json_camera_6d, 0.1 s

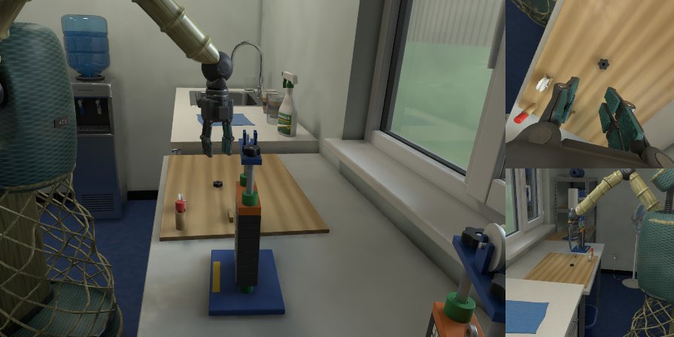R -104 -58 1112, -3 95 30, 89 -11 44, 47. Base. Camera 494, 4 -94 -35
{"arm": {"position": [-0.104, -0.058, 1.112], "rotation": [-0.455, -0.285, 0.844, 0.890, -0.114, 0.441], "gripper": 0.047}, "base": [0.000, 0.000, 0.000]}

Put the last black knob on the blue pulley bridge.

{"arm": {"position": [-0.112, -0.037, 1.160], "rotation": [-0.552, -0.292, 0.781, 0.833, -0.157, 0.530], "gripper": 0.047}, "base": [0.000, 0.000, 0.000]}
